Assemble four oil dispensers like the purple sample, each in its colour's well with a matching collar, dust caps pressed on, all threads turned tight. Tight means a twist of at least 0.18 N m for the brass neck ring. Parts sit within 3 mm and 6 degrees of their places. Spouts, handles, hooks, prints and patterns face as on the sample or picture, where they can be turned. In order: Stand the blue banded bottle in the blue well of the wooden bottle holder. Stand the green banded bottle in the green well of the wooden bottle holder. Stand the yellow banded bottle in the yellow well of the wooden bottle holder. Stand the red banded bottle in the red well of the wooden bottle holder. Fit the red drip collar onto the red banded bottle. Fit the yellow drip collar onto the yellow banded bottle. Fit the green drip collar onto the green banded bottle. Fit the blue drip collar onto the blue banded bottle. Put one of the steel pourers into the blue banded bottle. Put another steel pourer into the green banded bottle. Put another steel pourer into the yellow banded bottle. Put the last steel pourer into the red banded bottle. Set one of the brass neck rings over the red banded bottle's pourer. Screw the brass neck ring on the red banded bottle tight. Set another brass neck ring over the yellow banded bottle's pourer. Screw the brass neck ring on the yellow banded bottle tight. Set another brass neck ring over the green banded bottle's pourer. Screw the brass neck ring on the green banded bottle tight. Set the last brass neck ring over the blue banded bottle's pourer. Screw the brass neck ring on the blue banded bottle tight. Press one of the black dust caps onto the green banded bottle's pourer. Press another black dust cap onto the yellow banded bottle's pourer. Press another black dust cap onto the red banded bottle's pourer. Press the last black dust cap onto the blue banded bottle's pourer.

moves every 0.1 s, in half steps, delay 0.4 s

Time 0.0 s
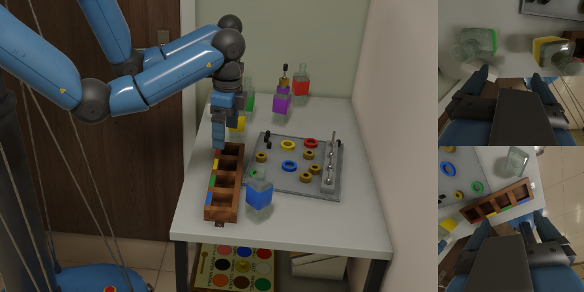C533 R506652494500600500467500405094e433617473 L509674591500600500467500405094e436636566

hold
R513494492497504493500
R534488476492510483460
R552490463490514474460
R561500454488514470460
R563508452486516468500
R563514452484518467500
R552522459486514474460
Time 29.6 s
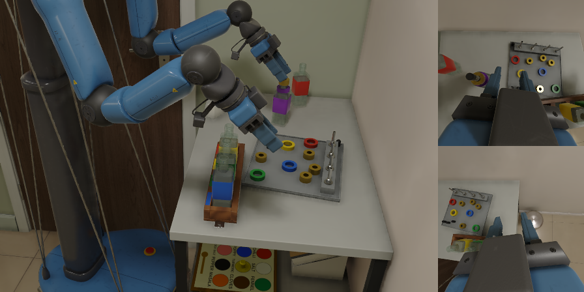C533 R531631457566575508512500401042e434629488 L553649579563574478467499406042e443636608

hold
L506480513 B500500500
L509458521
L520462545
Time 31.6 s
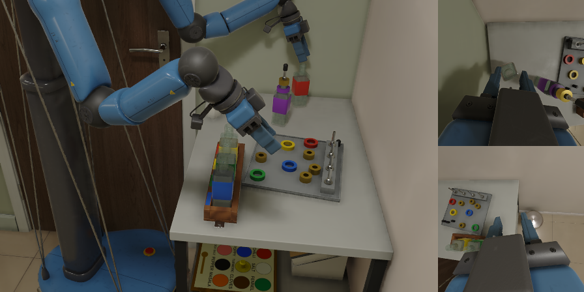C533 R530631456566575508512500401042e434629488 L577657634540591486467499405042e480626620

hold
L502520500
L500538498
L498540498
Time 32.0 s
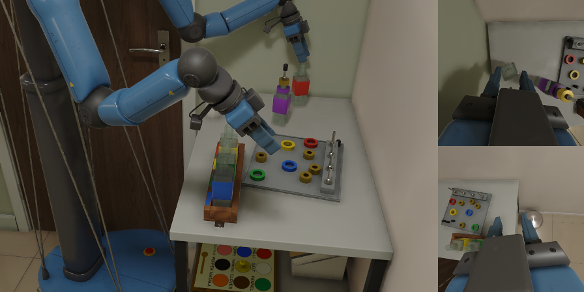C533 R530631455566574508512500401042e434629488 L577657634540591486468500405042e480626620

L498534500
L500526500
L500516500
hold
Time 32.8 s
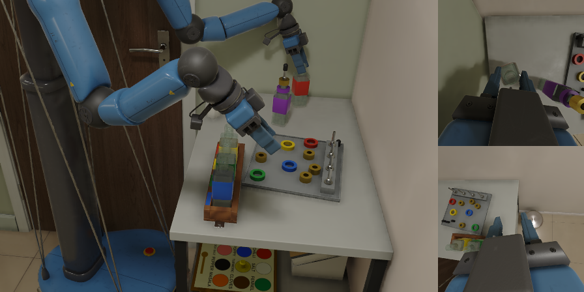C533 R530631455566574508512500401042e434629488 L577667634540591486468500405042e478627619

hold
hold
hold
hold
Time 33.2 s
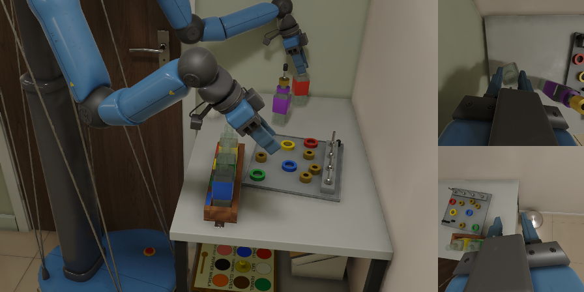C533 R530631455566574508512500401042e434629488 L577668634540591486468500405028e478627619

hold
L489484494
L473470488502502500500
L445470472500504500500
L421478459500506500500
L410484453500508500500
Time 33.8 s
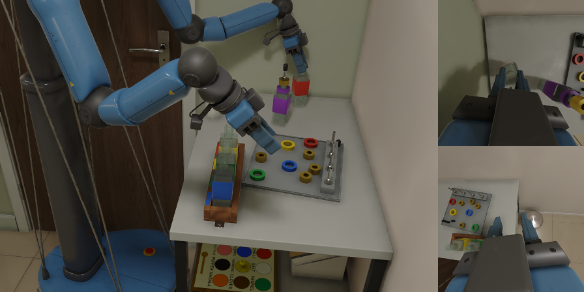C533 R530631455566574508512500401042e434629488 L577667634540591486468500405024e478627619

L406486452500508500500
L406490450500508500500
L408492449498508500500
L413492443498508502500
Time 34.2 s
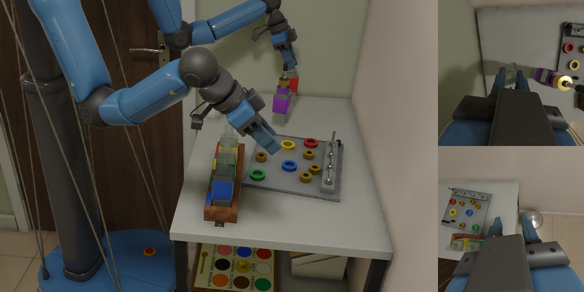C533 R530631455566575508512500401042e434629488 L564662627540591485464501407024e469631616

L416492438500508502500
L421492430500508500500
L428492423500508500500
L437490416500510500500
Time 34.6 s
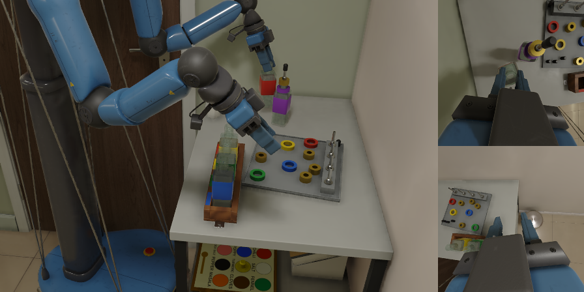C533 R530631455566574508512500401042e434629488 L543660616539591483459500409024e450635610

L448490410498510500500
L459492405498508500500
L468492400498508500500
L476492398498508500500
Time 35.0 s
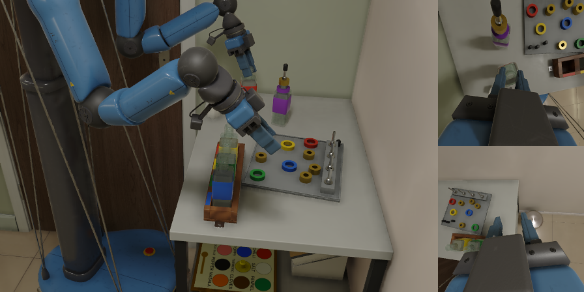C533 R530631455566574508512500401042e434629488 L526658600537591481454501411024e432635607

L482492397498508500500
L487494393500508502500
L489494393500508502500
L488496397498508500500
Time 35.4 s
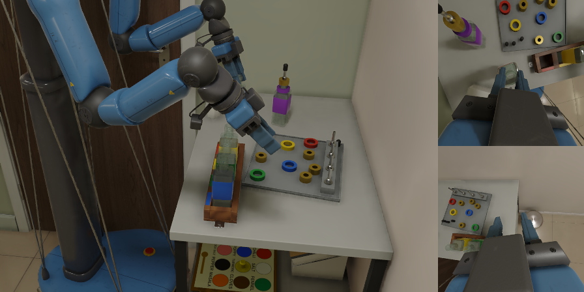C533 R530631455566574508512500401042e434629488 L517656578536591479448501414024e425634612

L489498404498508500500
L493504424
L495508449498504500500
L495506475
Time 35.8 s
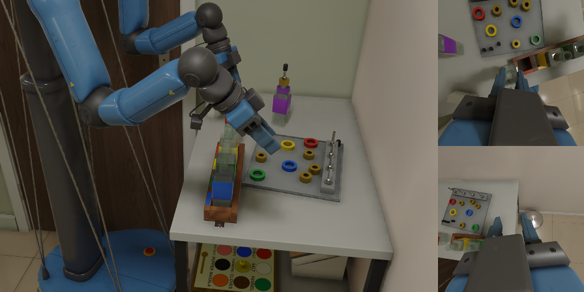C533 R530631455566574508512500401042e434629488 L514655555534591477443500418024e434635612

L499500494500500500500
L500498500
hold
hold
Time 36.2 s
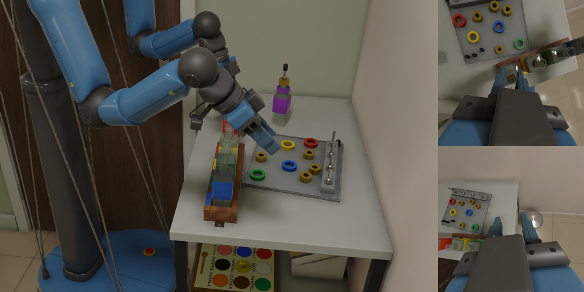C533 R530631455566574508512500401042e434629488 L513656541534591475440500420024e441636608

L500502500
L500504502
L500508502
L500510502
L498510500
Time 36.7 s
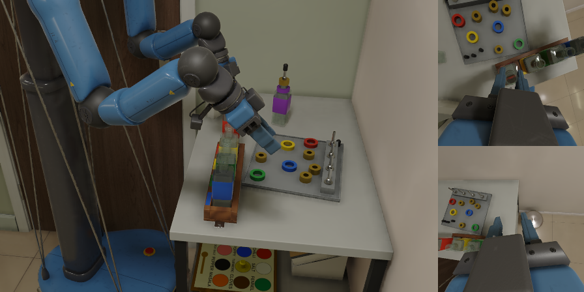C533 R530631455566574508512500401042e434629488 L513656541534591475441500420024e442636607

L498510500
hold
hold
hold
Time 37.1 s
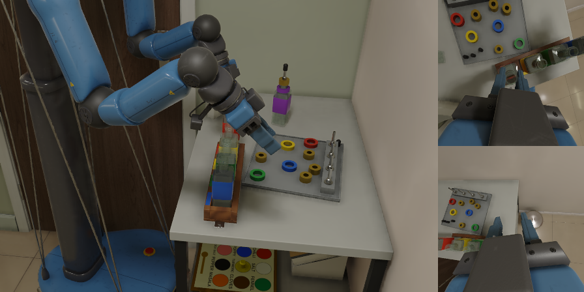C533 R530631455566574508512500401042e434629488 L513658541534591475441500420024e441636608

hold
L502498498
L500488500
L500486500
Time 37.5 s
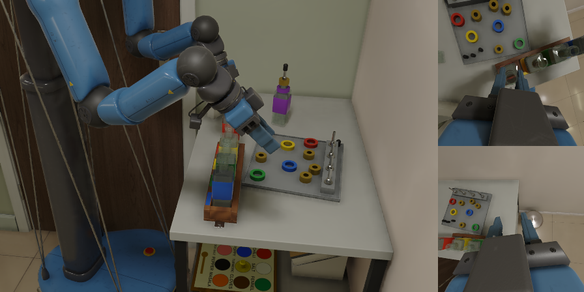C533 R530631456566574508512500401042e434629488 L512659541535590475441500419024e440635609

hold
hold
hold
hold
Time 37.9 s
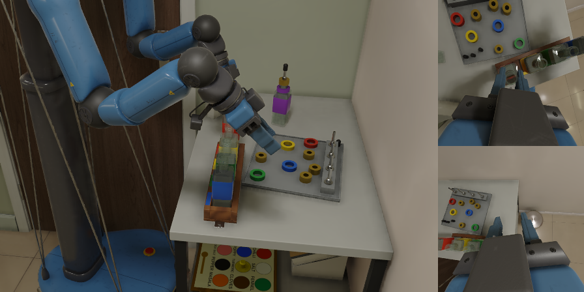C533 R530631455566574508512500401042e434629488 L513658541534591475441500420024e441636608

L500500500
L500502500
L500506500
L500506502
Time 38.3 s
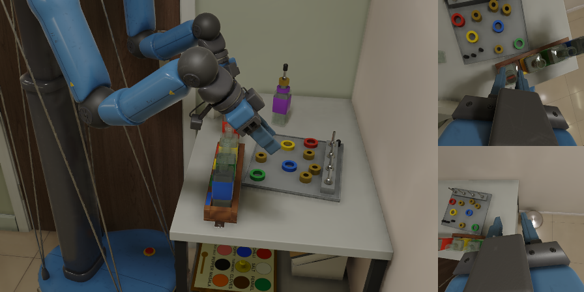C533 R530631455566574508512500401042e434629488 L513657541534591475441500420024e441636608

L498508502
L498510500
L498510500500502500500
hold
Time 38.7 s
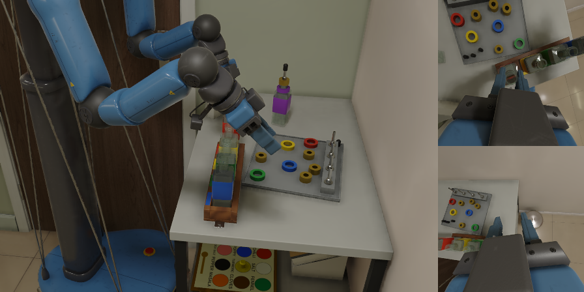C533 R530631455566574508512500401042e434629488 L513658541534591475441500420024e441636608

hold
hold
L502498498
L500488500
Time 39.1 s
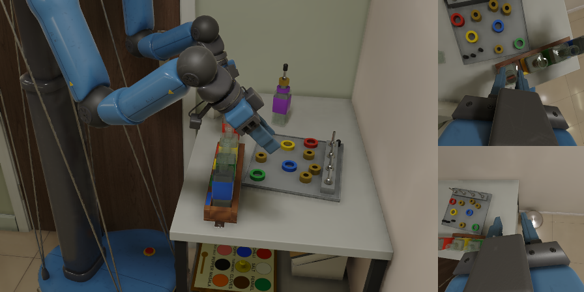C533 R530631456566574508512500401042e434629488 L512659541535590474440500420024e440635609

L500486500
hold
hold
hold
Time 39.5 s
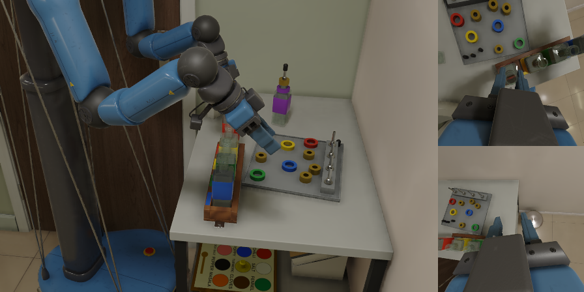C533 R530631455566574508512500401042e434629488 L513658541534591475440500420024e440636608

hold
hold
L500500498
L500502498
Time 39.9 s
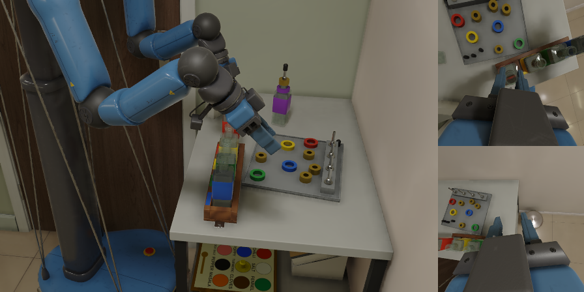C533 R530631455566574508512500401042e434629488 L513657541534591475440500420024e441636608

L500504498
L500506500
L500510502
L500510502
L500508500
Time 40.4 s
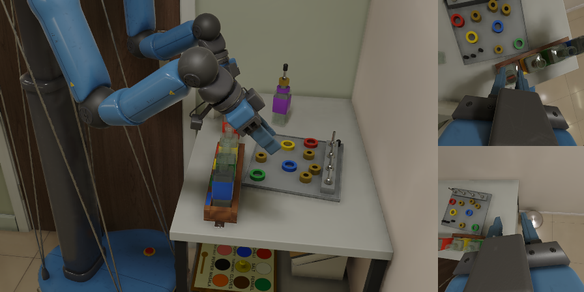C533 R530631455566574508512500401042e434629488 L513657541534591475440500420024e441636608

L500508500
hold
hold
L500498500
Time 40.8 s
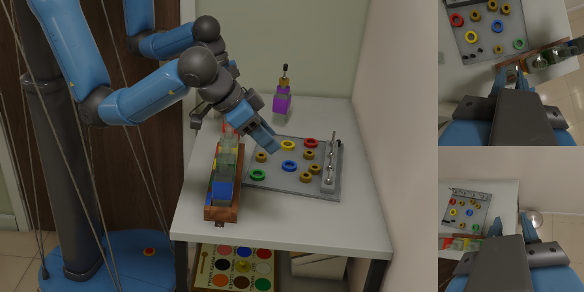C533 R530631455566574508512500401042e434629488 L513659541534590474440500420024e441635608

L500488500
L500486500
L500492500
hold
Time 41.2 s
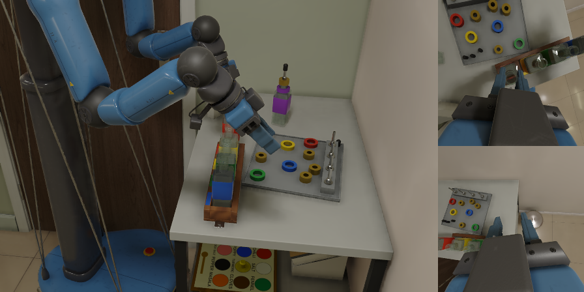C533 R530631455566574508512500401042e434629488 L513659541534590474440500420024e440635608

hold
L498500502
L496502501
L498504502
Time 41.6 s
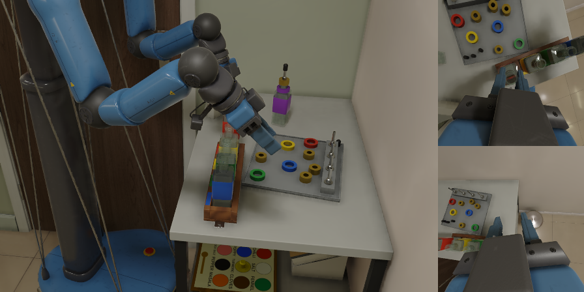C533 R530631455566574508512500401042e434629488 L513657541534591475440500420024e441636607

L500506502
L498510500
L498510500
L500506500
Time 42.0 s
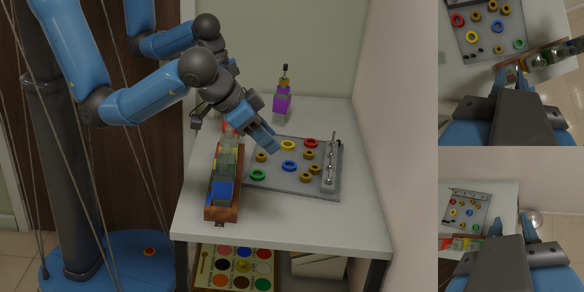C533 R530631455566574508512500401042e434629488 L512657541534591475440500420024e441636608

hold
hold
hold
L498510502
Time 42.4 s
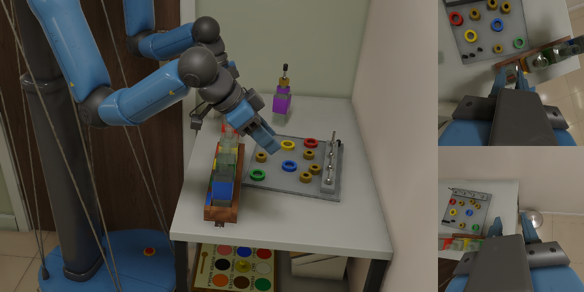C533 R530631455566574508512500401042e434629488 L512660541534591475440500420024e440636609

L498520502
L498522502
L500518500
L500512500
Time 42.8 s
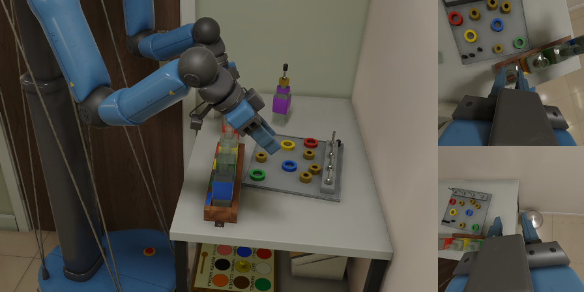C533 R530631455566574508512500401042e434629488 L512660541534591475440500420024e440636609

L500508500500500500518
hold
hold
hold
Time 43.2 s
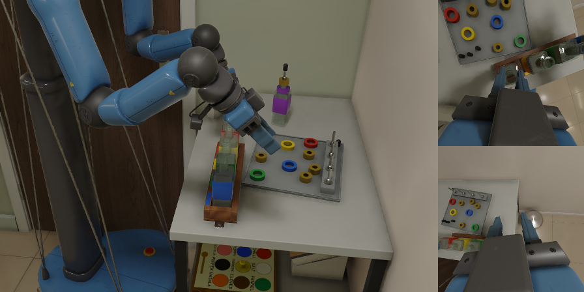C533 R530631455566574508512500401042e434629488 L512665541534591475440500420024e439635610

hold
hold
hold
hold
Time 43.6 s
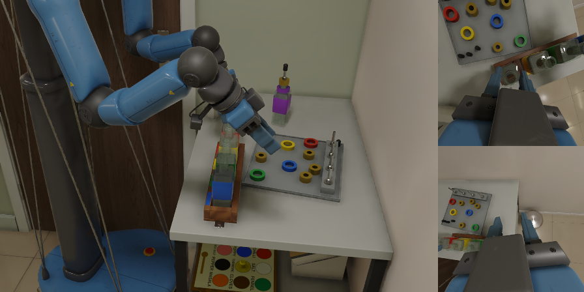C533 R530631455566574508512500401042e434629488 L512666541534591475440500420042e439635610

L512486490500504500500
L527478480502510502500
L547494468503516505500
L568514465503522505500
L585526486503526505500
L595534513506528503513
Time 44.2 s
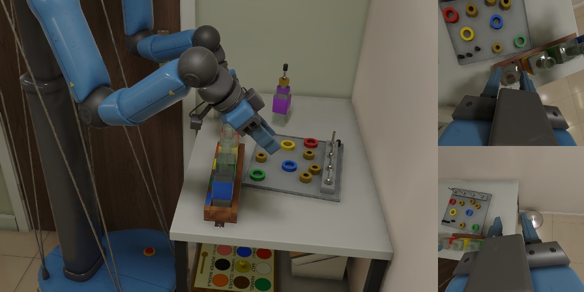C533 R530631455566574508512500401042e434629488 L513665540533591474439500421042e440636609

L594538535506528503500
L590536547506528503500
L587536553506528503500
L585536552506528503500
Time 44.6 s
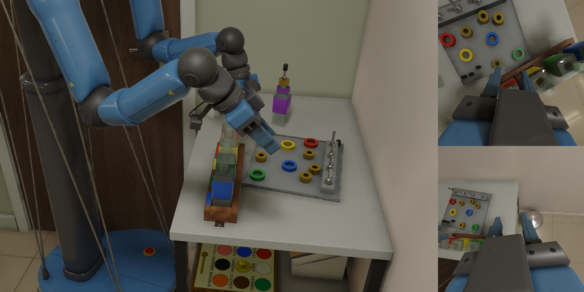C533 R530631455566574508512500401042e434629488 L528667534526592472427499432042e452634599

L585538552506528503500
L585540554508528501500
L583544554508528501500
L576546549506526501500
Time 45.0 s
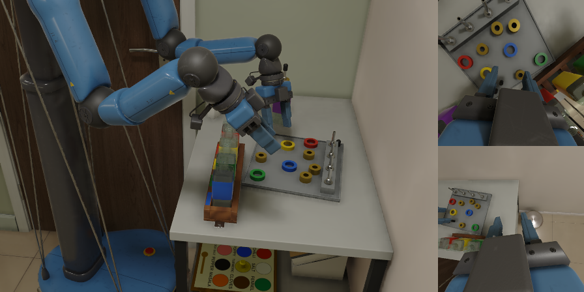C533 R530631455566574508512500401042e434629488 L548675544517594471414500449055e467631595

L555542536506520501500
L533534523504512499500
L515518510502506498500
L502506502
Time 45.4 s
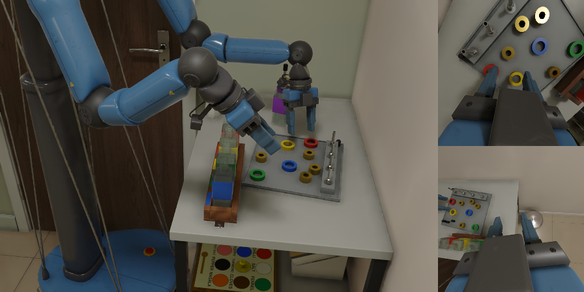C533 R530631455566574508512500401042e434629488 L567685555508596473405499470055e486622594

hold
hold
hold
hold
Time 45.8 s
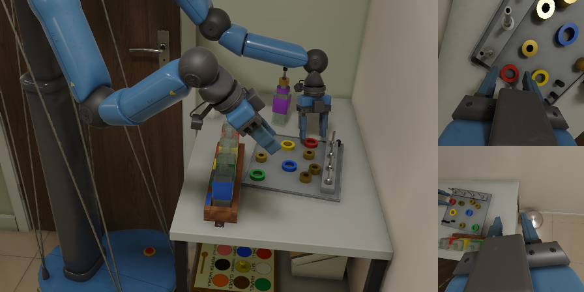C533 R530631455566575508512500401042e434629488 L576692561505597474402499480055e498614594

L500516500
L500530500
L498526500
L500516500
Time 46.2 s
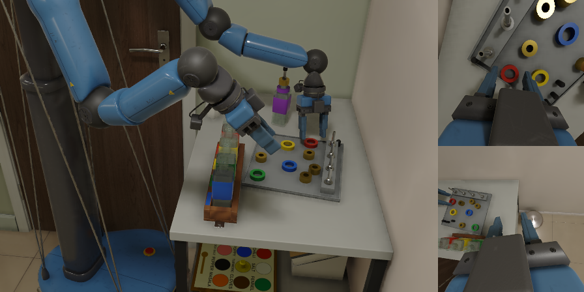C533 R530631455566574508512500401042e434629488 L576692561505597475402500480055e498614594

hold
L500502502
hold
L498500500500500500476
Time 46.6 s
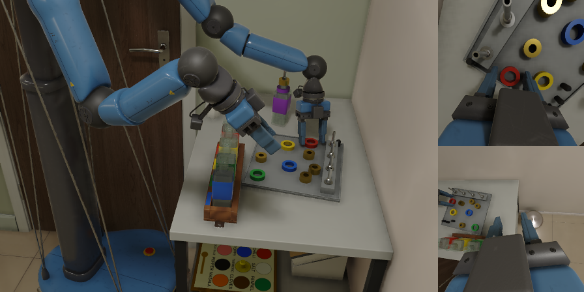C533 R530631455566574508512500401042e434629488 L576697561505597475402500480055e500612594

hold
hold
hold
hold
hold
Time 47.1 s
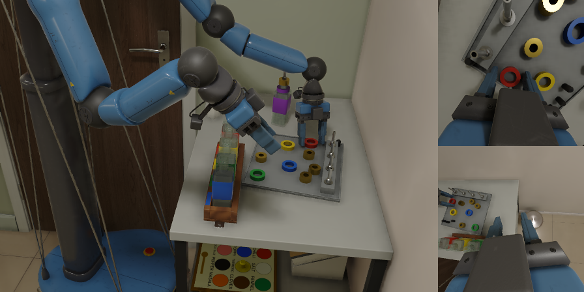C533 R530631455566574508512500401042e434629488 L576698561505597475402500480055e501612593

hold
hold
L494468497500496500500
L485438494500494500500
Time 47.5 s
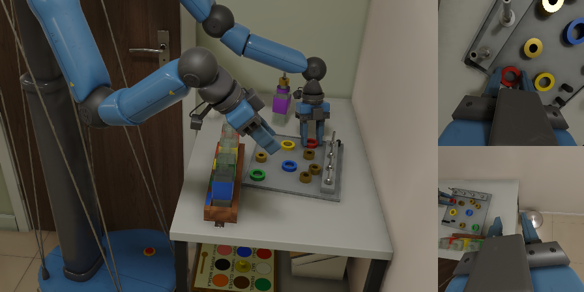C533 R530631455566574508512500401042e434629488 L576698561505597475402500480040e501612593

L463430489500492500500
L442430484500490500500
L428432478500488500500
L419434472500486500500
L413438472500486502500
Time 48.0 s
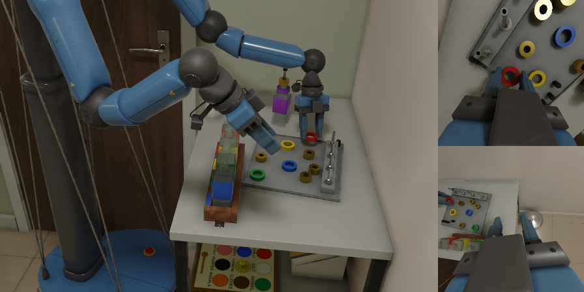C533 R530631455566575508512500401042e434629488 L574689560506597475403500477040e495616594

L411442471500486502500
L411444469500488502500
L409446469500488502500
L407448471500486502500
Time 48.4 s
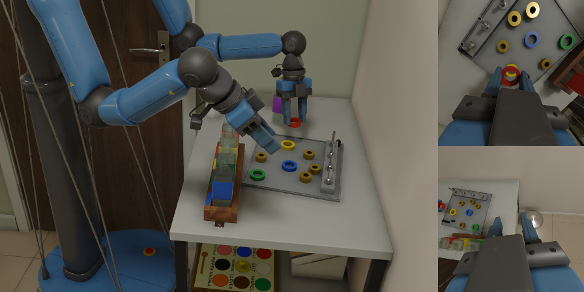C533 R530631455566574508512500401042e434629488 L557675555509597476405501467040e479626595

L405450468500486500500
L405458468500486500500
L405466468500488502500
L425488475498490502500
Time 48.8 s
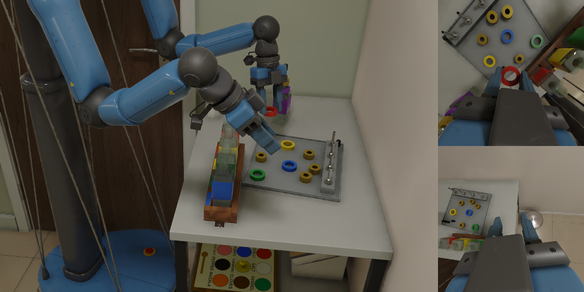C533 R530631455566574508512500401042e434629488 L537662548511597477409501458040e465632596

L452512483
L475516490500496502500
hold
L498502500500500500500
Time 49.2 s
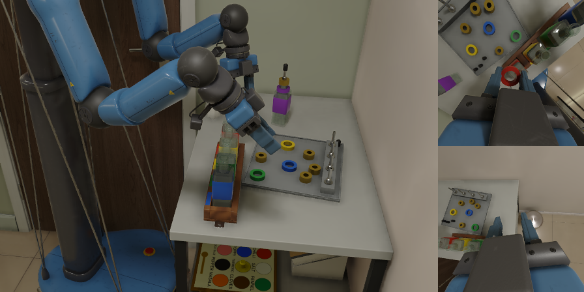C533 R530631455566574508512500401042e434629488 L517654542514597478414501449040e454634598

hold
hold
L500500502
L499504504
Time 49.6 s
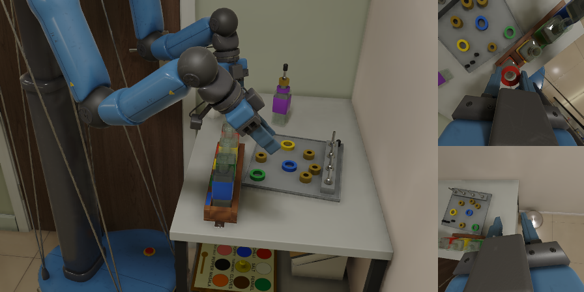C533 R530631455566574508512500401042e434629488 L512656540513597478415500447040e450635600

L499506504
L500508502
L500508500
L498508500
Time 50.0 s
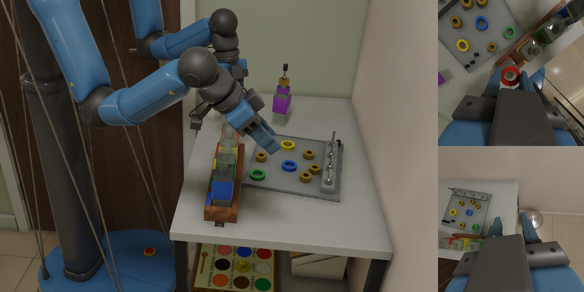C533 R530631455566574508512500401042e434629488 L512657540514597478415500447040e450635600

L498506500
hold
hold
L500516500
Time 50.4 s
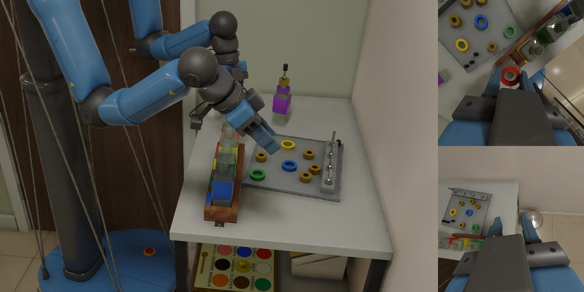C533 R530631455566574508512500401042e434629488 L512659541514597478415500447040e449635601

L500530500
L500532502
L500526500
L500518500
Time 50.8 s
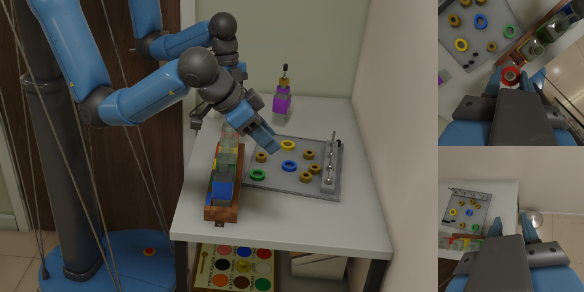C533 R530631455566574508512500401042e434629488 L512660541514597478415500447040e449635601

L500510500500500500515
L500504500
hold
hold
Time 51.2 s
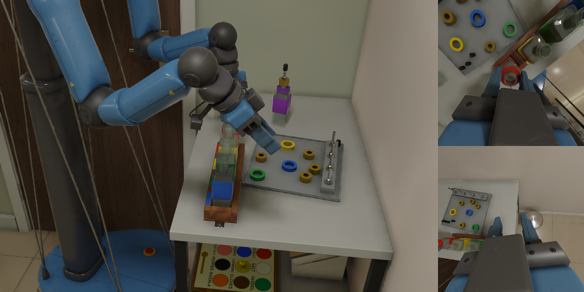C533 R530631455566574508512500401042e434629488 L512666541513597478415500447040e447635603

hold
hold
hold
hold
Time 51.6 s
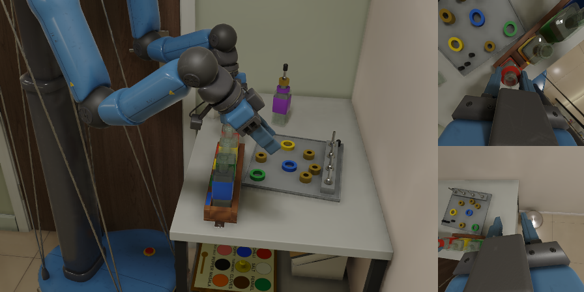C533 R530631455566574508512500401042e434629488 L512667541513597478415500447045e446635603

L503472496498500498500
L509448491496498497500
L526456475496498497500
L546480462496498497500
L559508468496496497500
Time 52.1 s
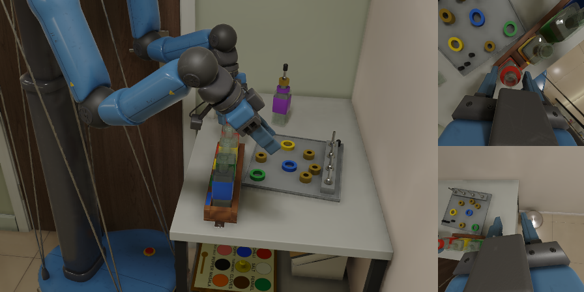C533 R530631455566574508512500401042e434629488 L512667541514597478415500447055e446635603

L568530487494496497500
L573542514494496497500
L574550535495496495500
L572552547493496495500
